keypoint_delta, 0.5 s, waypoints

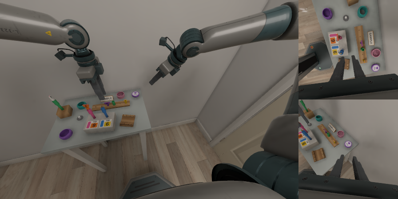R 27 327 462, -46 83 33, 59 0 81, 32. L -234 342 360, -1 100 0, -14 0 99, 26. Base. Camera 528, 0 72 69, 100 0 0

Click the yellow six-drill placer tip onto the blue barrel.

R500500500 L570620606498500500503500501 B500500500
